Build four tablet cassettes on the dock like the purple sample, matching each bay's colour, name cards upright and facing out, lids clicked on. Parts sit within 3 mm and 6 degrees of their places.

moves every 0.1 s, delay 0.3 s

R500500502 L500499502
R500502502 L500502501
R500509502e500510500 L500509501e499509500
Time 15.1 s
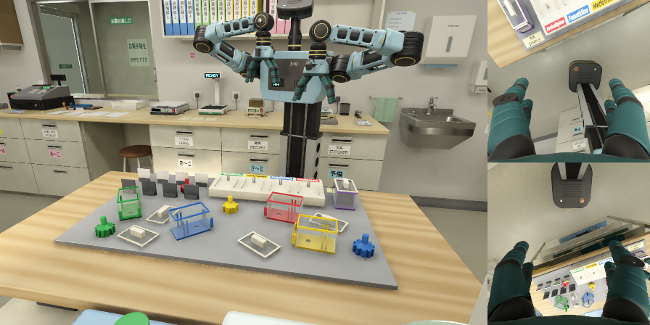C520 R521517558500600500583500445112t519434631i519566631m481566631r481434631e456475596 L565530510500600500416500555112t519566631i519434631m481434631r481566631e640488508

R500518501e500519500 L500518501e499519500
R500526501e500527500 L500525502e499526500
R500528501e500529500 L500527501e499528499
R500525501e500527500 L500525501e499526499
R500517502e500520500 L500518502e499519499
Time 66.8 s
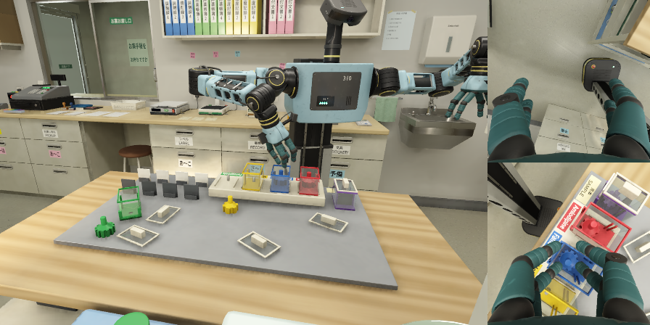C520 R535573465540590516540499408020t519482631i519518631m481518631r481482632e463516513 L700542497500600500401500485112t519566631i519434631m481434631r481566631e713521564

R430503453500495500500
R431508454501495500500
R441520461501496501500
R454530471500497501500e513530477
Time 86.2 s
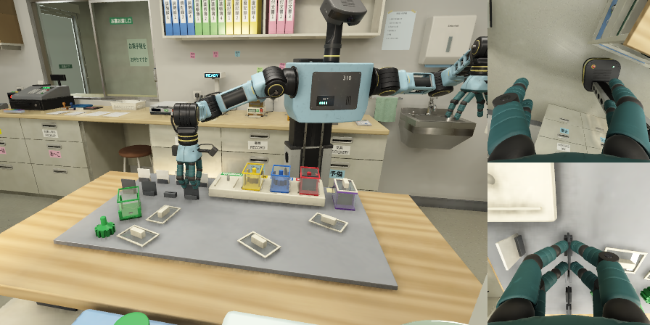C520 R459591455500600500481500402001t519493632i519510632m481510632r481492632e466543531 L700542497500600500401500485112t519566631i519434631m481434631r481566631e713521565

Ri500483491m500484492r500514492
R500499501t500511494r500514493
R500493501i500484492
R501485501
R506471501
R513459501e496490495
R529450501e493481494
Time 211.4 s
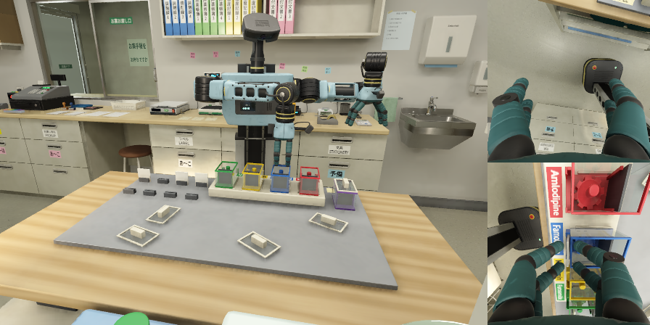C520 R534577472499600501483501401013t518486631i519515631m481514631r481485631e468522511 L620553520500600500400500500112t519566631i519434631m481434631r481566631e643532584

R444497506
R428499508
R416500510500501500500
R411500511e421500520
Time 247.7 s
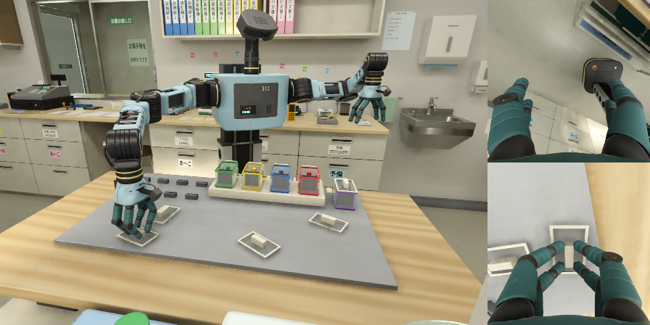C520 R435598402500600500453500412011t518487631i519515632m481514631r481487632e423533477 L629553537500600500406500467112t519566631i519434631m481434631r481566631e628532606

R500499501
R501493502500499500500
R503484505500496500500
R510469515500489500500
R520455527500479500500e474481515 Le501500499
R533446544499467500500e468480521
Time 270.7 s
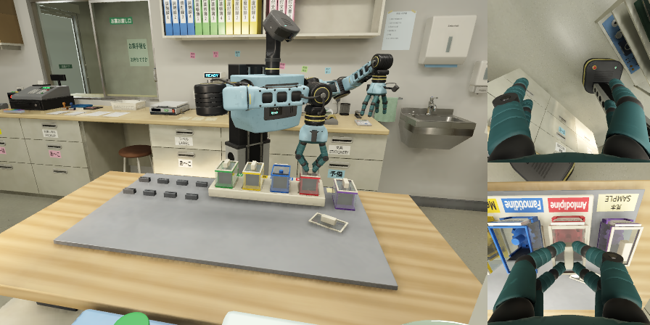C520 R554576456499600499598501481007t518488629i519512630m481512630r481489630e478524453 L652553577500600500421500439112t519566631i519434631m481434631r481566631e630533641

R499512500
hold
hold
R498507500t500509496i500485493m500485493r500515493
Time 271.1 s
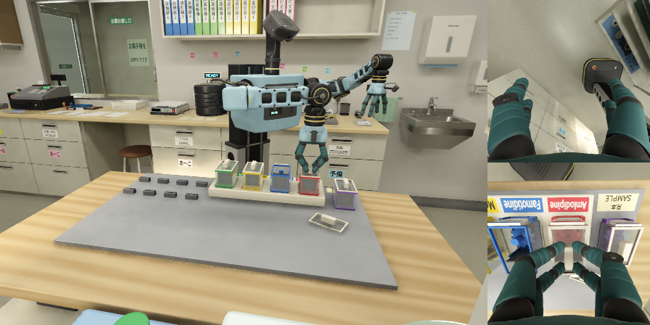C520 R554576456500600499598500481007t518488629i519512630m481512630r481488630e478525453 L652553577500600500421500439112t519566631i519434631m481434631r481566631e630533641

R498503500t500501500i500501500m500501500r500501500
R498500500t500498500i500502500m500502500r500498500
R499497500t500497500i500503500m500503500r500497500
hold
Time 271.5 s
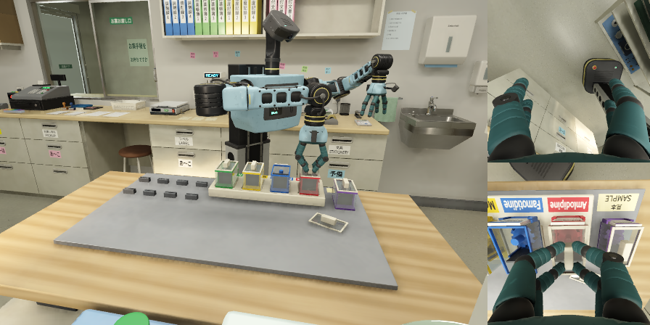C520 R554576456499600499598500481008t518488629i519512630m481512630r481488630e478525453 L652553577500600500421500439112t519566631i519434631m481434631r481566631e630533641

R499497501
hold
Ri500501500m500501500r500498500
Rt500498501i500502501m500502501r500497501
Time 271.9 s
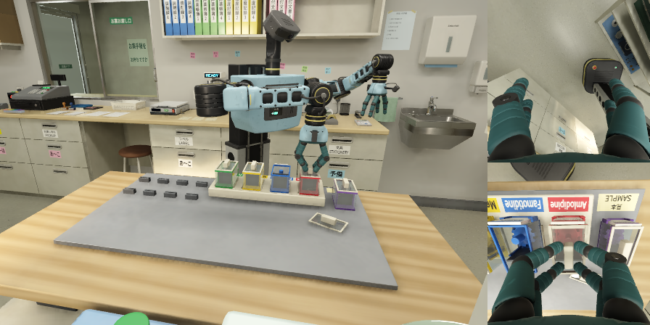C520 R554576456499600500598501481014t518485629i519515630m481515630r481485630e478525453 L652553576500600500421500438112t519566631i519434631m481434631r481566631e631533641

Rt500497502i500503501m500503501r500497501
hold
R498500500t500498501
Rr500499500
R498500500r500499500
Ri500501500
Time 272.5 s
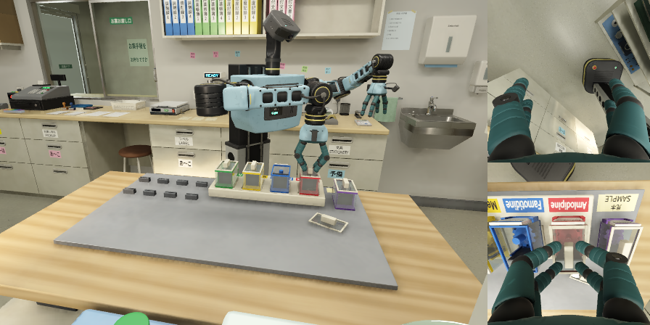C520 R554576456499600500598501481020t518482631i519518631m481518631r481482631e478524453 L652553576500600500421500439112t519566631i519434631m481434631r481566631e630533641

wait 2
R499494500
R499487499500498500500
R500483492500493500500
R502483482500485499500
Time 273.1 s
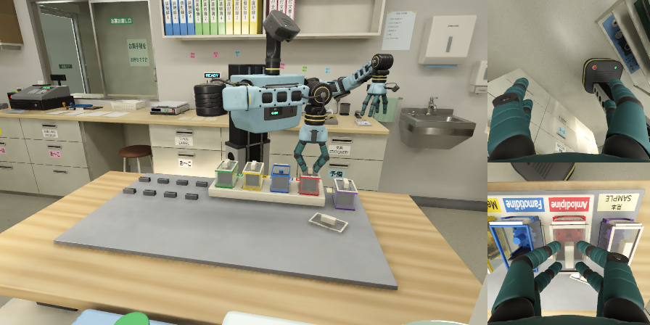C520 R553575456499600500598501481021t518481631i519519631m481518631r481481631e477524453 L652553576500600500421500439112t519566631i519434631m481434631r481566631e630533641

R504488467500472499500
R507494453500460500500e510497499
R508502441500450500500
R510509435500445500500
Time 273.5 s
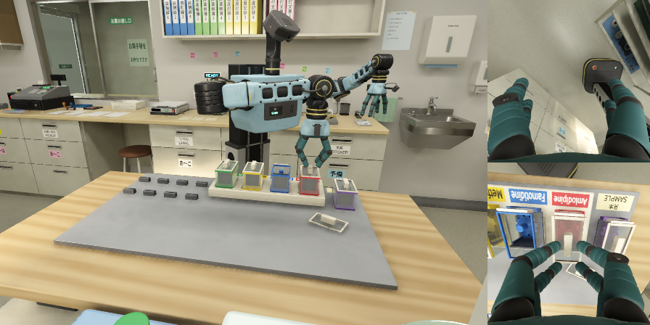C520 R554570452499600500600501492021t518481631i519519631m481518631r481481631e478523453 L652553576500600500421500439112t519566631i519434631m481434631r481566631e630533641

R509523438499447499500
R508535445499453499500
R505546460498465499500
R502550473498477500500e515517500
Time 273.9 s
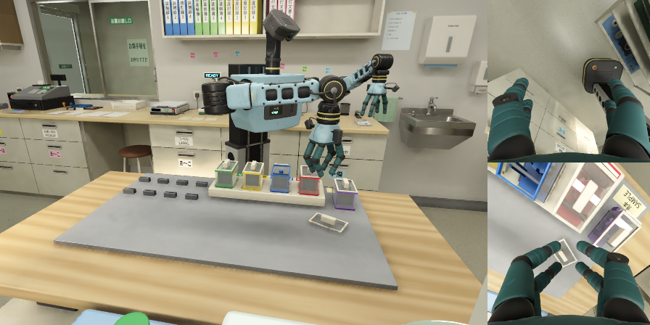C520 R558572430500600502583500555021t518481631i519519631m481518631r481481631e486524453 L652553576500600500421500439112t519566631i519434631m481434631r481566631e630532641

R500543486498488500500
R500530494
R499516499
R499507501
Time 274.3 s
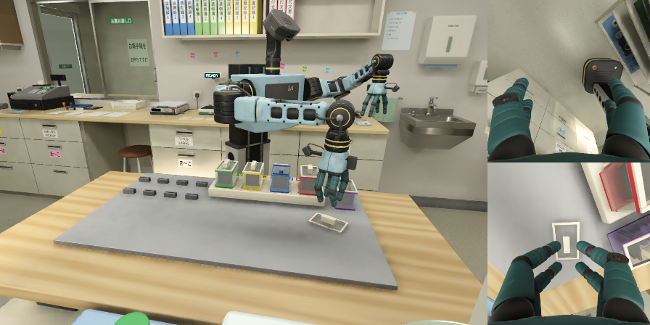C520 R560586419500600501562499579021t518481631i519519631m481518631r481481631e491529452 L652553576500600500421500439112t519566631i519434631m481434631r481566631e630532641

hold
hold
hold
R499503500
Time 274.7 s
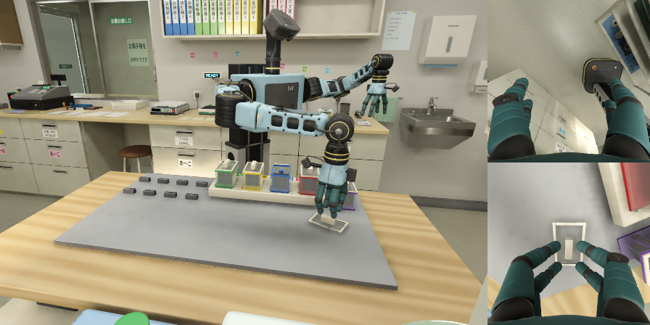C520 R560592418500600500560500580021t518481631i519519631m481518631r481481631e492531453 L652553576500600500421500439112t519566631i519434631m481434631r481566631e630532641

R499507501
R498512501500501500500
R498514501t500505500i500496500m500496500r500505500
R499513500
R499510500t500505500m500496500r500505500
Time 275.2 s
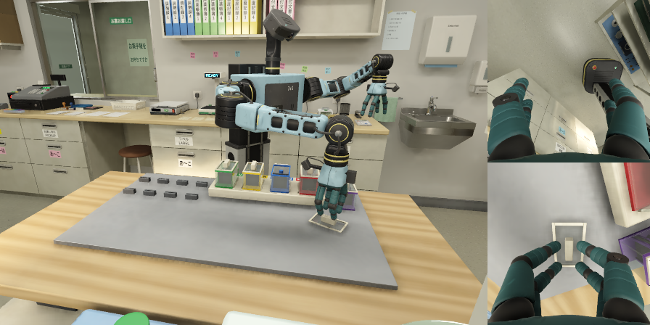C520 R560594418500600500560500580021t518481631i519519631m481518631r481481631e492532453 L652553576500600500421500439112t519566631i519434631m481434631r481566631e630532641

R499506501t500505500i500496500m500496500r500505500
Rt500505500i500496500m500496500r500505500
Rt500501500i500498500m500501500r500501500
Rt500507497i500489496m500489496r500512495
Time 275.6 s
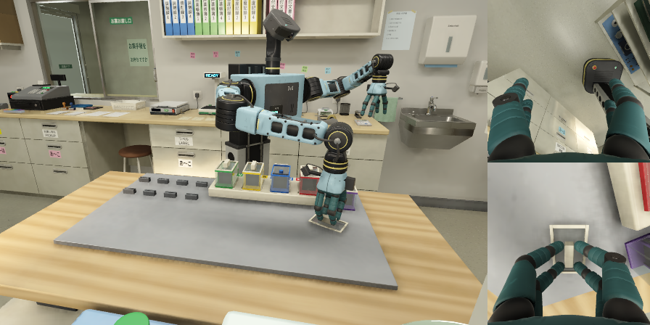C520 R560598418499600500560500580013t518486631i519516631m481515631r481486631e492534453 L652553576500600500421500439112t519566631i519434631m481434631r481566631e630532641

Rt500515492i500478489m500477489r500523488
Rt500521488i500470482m500469482r500531481
Rt500520489i500471483
R499498500t500519490m500471483r500529482
R499493500
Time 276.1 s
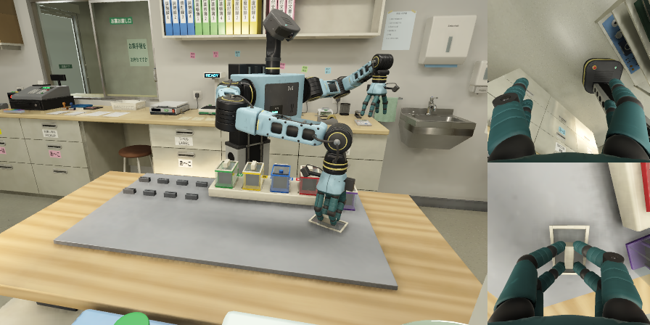C520 R560599418500600500560500580008t518489631i519513631m481513631r481488631e492534453 L652553576500600500421500438112t519566631i519434631m481434631r481566631e630532641

R499485501r500529483
R498470502500501499500
R496457504500503499500
R490447513500510500500e485478500
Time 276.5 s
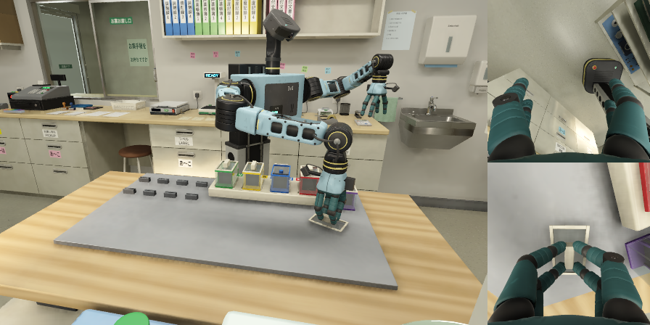C520 R560598418500600500560500580007t518489630i519513630m481512630r481489630e492534453 L652553576500600500421500439112t519566631i519434631m481434631r481566631e630532641

R483443525500518500500e477476500
R472449541500530500500e463481502
R462459554501540500500e451486506
R455474565501548500500
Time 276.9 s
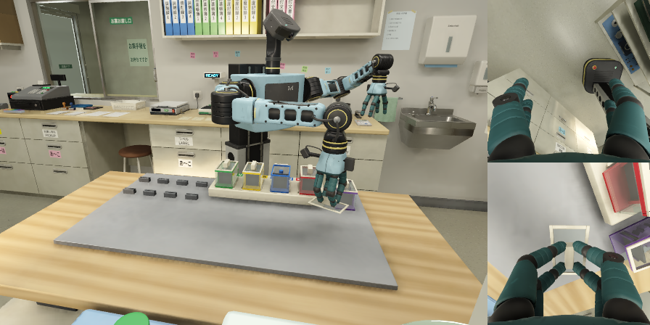C520 R558583420500600500566500575007t518489630i519513630m481512630r481489630e489529452 L652553576500600500421500438112t519566631i519434631m481434631r481566631e630532641

R451486569502551501500
R454496566502549501500
R460501558502543501500
R470507544502533501500
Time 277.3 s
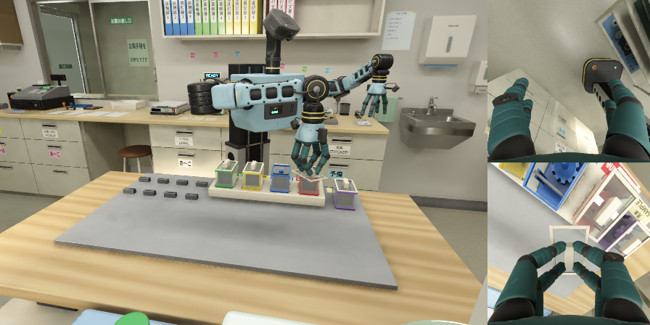C520 R546570439501600499593500537007t518489630i519513630m481512630r481489630e473524454 L652553576500600500421500438112t519566631i519434631m481434631r481566631e630532641

R479510530502522501500
R489509517502512501500
R495505508
R498502503501502500500
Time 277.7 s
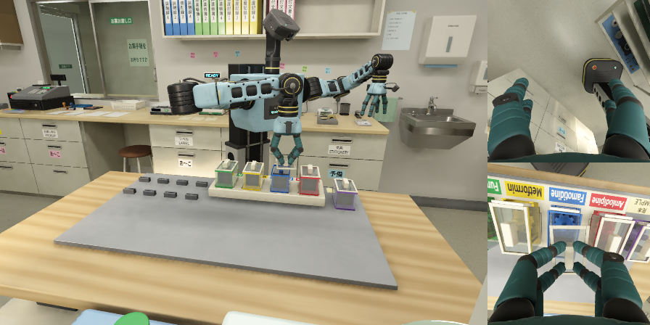C520 R533570457500600499600500490007t518489630i519513630m481512630r481489630e458525459 L652553576500600500421500438112t519566631i519434631m481434631r481566631e630532641

hold
hold
R498502501
R498505501
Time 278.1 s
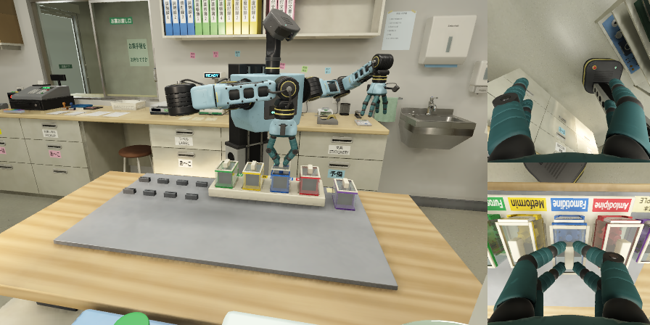C520 R531572460499600500599501483007t518489630i519513630m481512630r481489630e456525460 L652553576500600500421500439112t519566631i519434631m481434631r481566631e630532641

R499508501500501500500
R499509501
R499508500
R499508500
